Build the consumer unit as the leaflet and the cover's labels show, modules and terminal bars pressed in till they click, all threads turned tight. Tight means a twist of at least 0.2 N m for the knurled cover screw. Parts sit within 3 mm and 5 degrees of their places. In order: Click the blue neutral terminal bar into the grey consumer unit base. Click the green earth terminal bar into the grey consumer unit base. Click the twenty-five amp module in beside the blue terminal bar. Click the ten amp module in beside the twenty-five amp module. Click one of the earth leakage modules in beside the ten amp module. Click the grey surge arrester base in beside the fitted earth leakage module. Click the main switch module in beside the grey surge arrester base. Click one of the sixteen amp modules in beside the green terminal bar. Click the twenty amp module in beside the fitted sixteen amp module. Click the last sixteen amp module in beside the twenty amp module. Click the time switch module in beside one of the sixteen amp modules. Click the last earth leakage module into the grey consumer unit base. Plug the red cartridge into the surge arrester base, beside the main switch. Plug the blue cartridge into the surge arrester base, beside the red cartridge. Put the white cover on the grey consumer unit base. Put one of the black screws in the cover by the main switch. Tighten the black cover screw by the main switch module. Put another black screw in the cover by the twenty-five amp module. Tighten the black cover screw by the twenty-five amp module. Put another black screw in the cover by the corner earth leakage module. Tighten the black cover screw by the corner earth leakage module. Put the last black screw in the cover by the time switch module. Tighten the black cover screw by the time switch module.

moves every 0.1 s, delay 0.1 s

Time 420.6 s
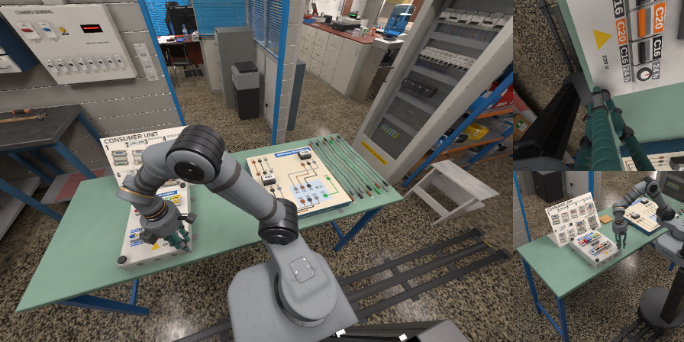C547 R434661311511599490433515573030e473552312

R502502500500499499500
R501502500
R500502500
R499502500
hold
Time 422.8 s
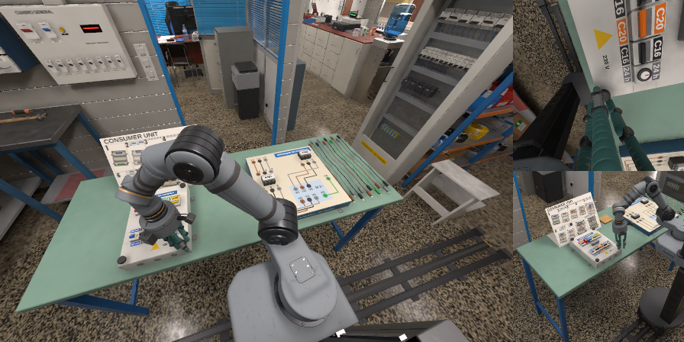C547 R434661311512599490432515572030e472553312

hold
R500501502
hold
R500502502
R500502501
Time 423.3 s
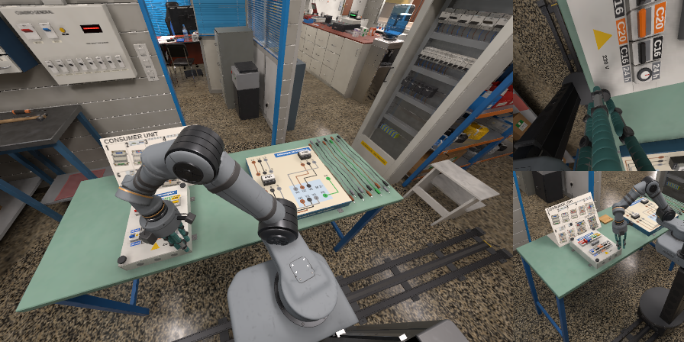C547 R434661311512599490433515573030e472553313

R499502501
hold
R498501501
R497501500
R496502500
R495502501
R494501501
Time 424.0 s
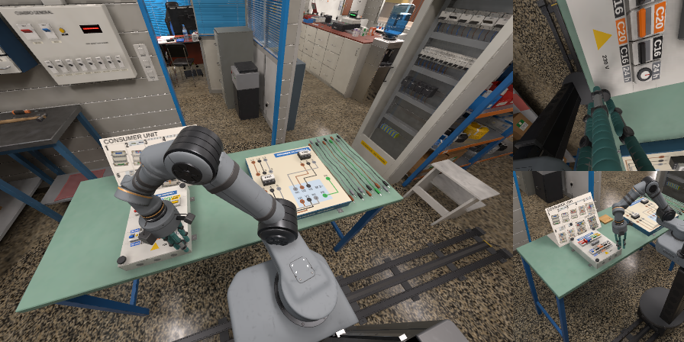C547 R433661311512599490433516573030e471553312

hold
R496501500
R497501500
R499501500501500500500
R500502500501501500500
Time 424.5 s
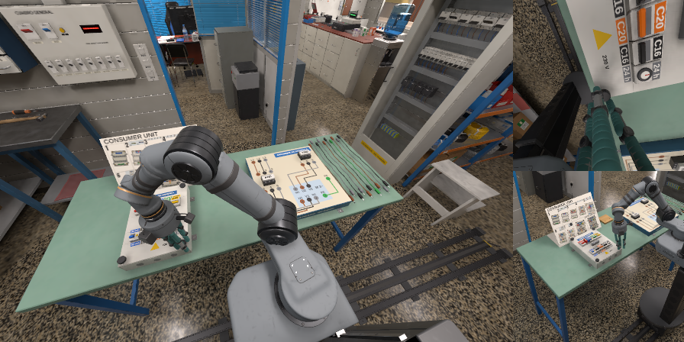C547 R434661311513599490434516573030e471553312

R501501500
hold
R502501500
hold
R501502500
hold
R501501501
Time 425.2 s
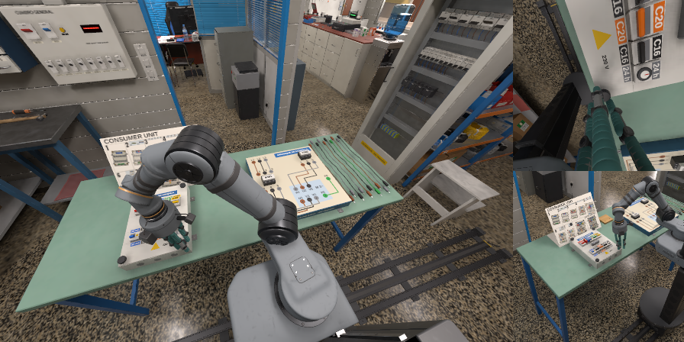C547 R434661311512599490434516573030e472553312

hold
R500502502
R500502503
R500501504
R499501505
R499502506
hold
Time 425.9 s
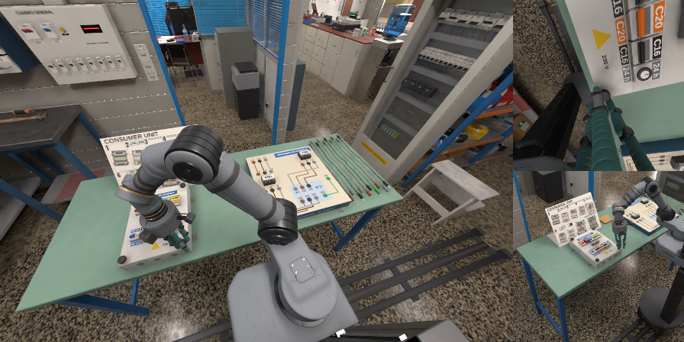C547 R434661311512599489434516573030e471553313

R499501505
R500501504501499500500
R500502502
R500502501
R500501500
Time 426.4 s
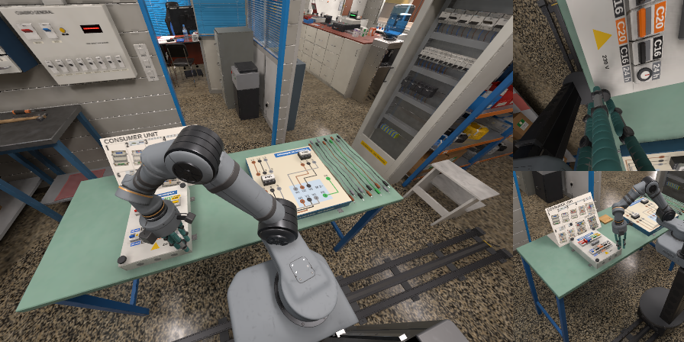C547 R434661311512599490433516573030e471553313

R500501499
hold
R500501498500499500500
hold
R500502498
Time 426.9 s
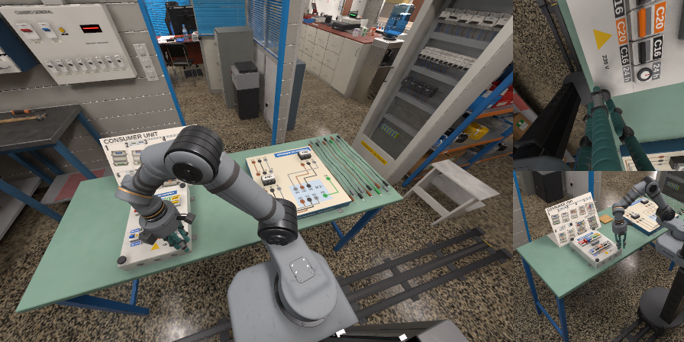C547 R434661311512599490433516573030e472553312

R500502499
R501501499
hold
R501501500
R503501501
hold
R504502501
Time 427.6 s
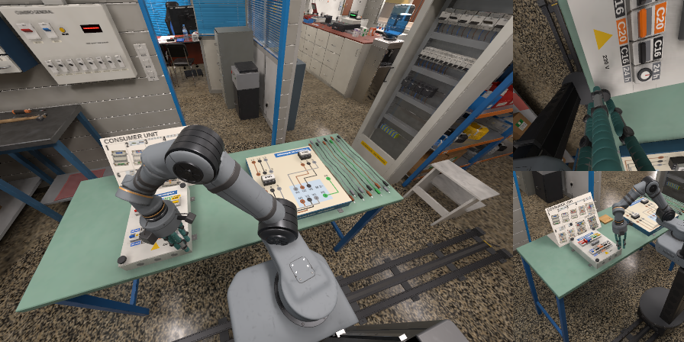C547 R434661311512599490433515572030e472553312

R506502501
R507501502
R506501502
R505502502
R503502501500500498500
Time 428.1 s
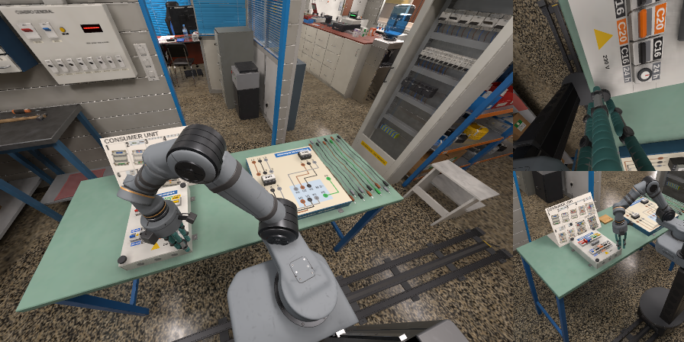C547 R434661311511599490432515572030e473552313

R501502501500499498500
R500502500500499499500
R499502500500499499500
hold
hold
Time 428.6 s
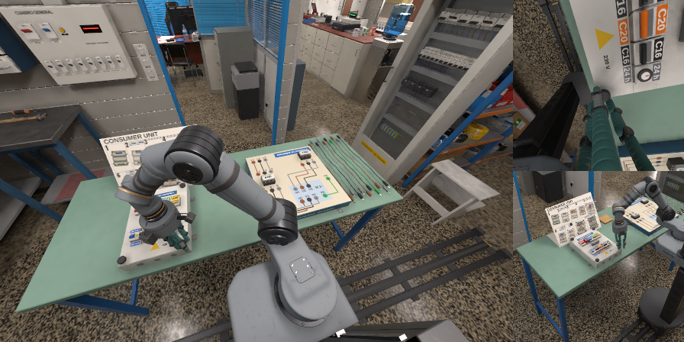C547 R434661311512599490431516571030e472553312

R499501499
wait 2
R500502499
hold
R501501497
hold
R501501496
R502502495
R503501494
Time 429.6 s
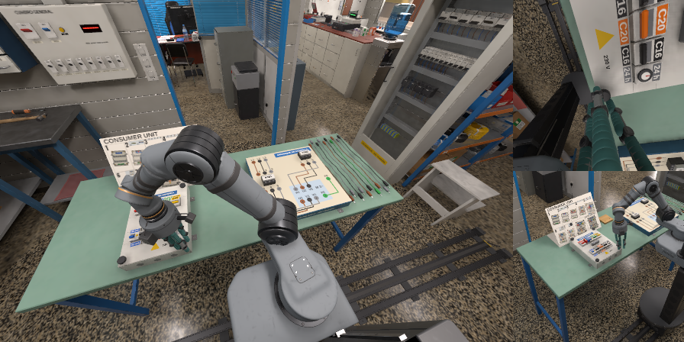C547 R434661310512599490431515571030e472553312

hold
R502502496
R502502497
R501501498
R500501500500501499500
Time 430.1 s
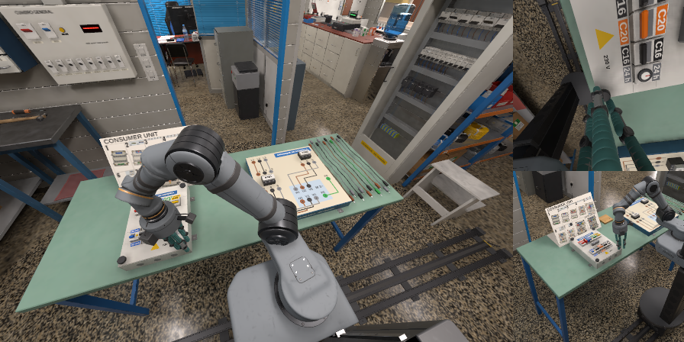C547 R434661311512599491431515571030e472552312

R500502500500501499500
R500502501
hold
R500501502
hold
R500502501500500499500
hold
R499502501
R499501500
R499501499
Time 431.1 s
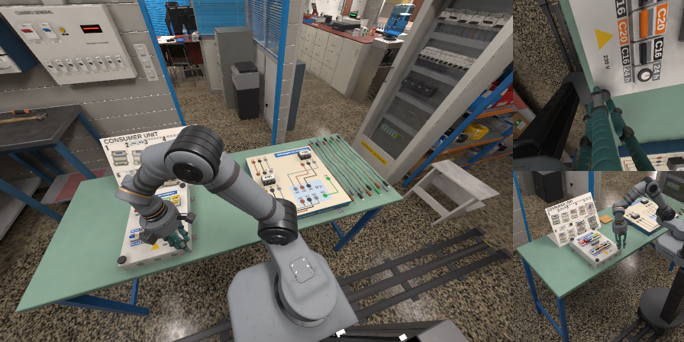C547 R434661311512599490432515571030e472553312

R498502498
R497502498
R496501497
R495501496
hold
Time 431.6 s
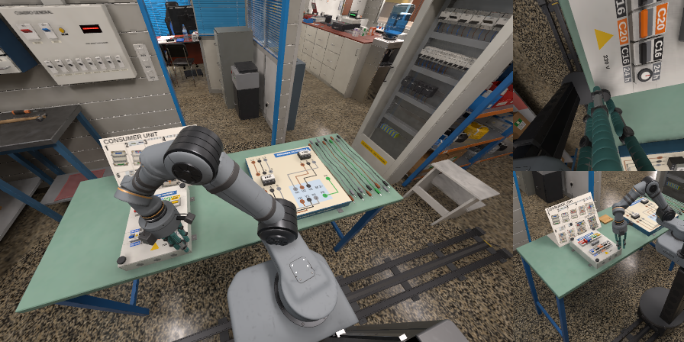C547 R433661310512599490432516572030e471553312

R496501497
R497501498500500500500
R498501498
R500501499500501500500
R500501500
R501501500
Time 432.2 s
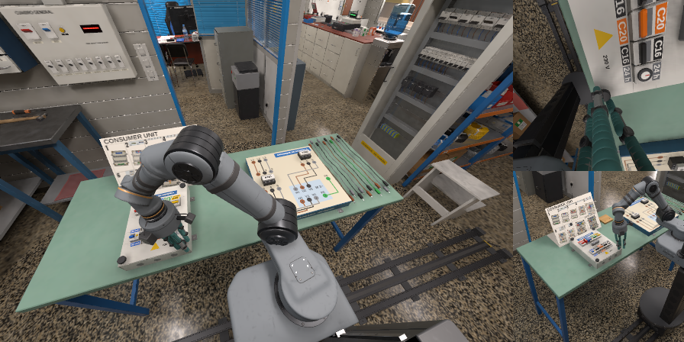C547 R434661311512599490433515572030e472553312

R501501501500501500500
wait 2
R501502501
hold
R500502501500499499500
hold
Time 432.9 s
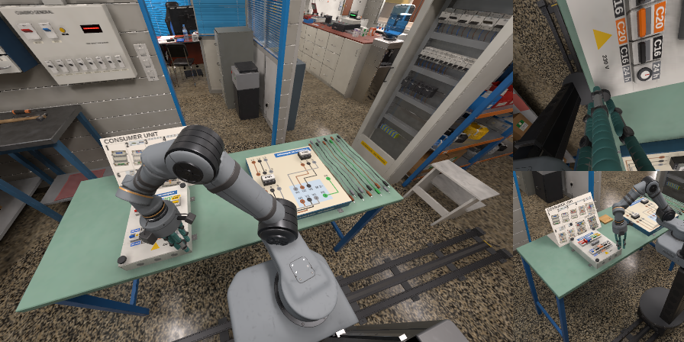C547 R434661311512599490433515573030e472553312

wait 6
R500500500500500500500
hold
hold
hold
R500500500500500500516
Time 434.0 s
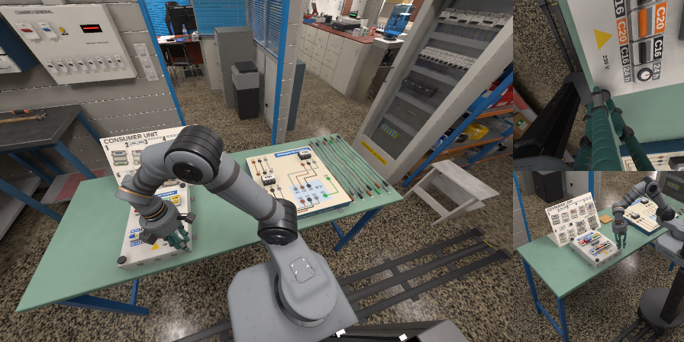C547 R434661311512599490433516572030e472553312

hold
hold
hold
hold
R498501502502500502500
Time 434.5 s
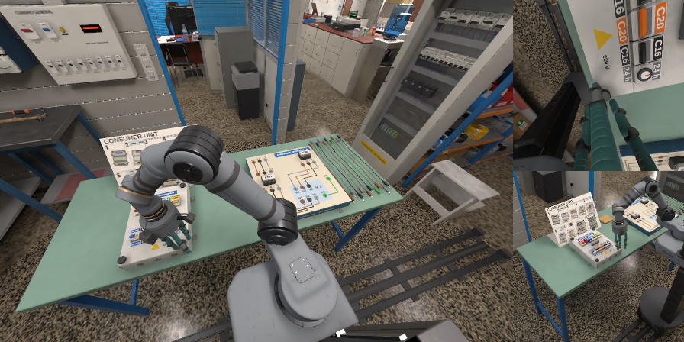C547 R434661311512599490433516572046e472553312

R496503504505500505500
R496503505507500507500
R496502505507500508500
R497501504505486506500
R498501502502467503500
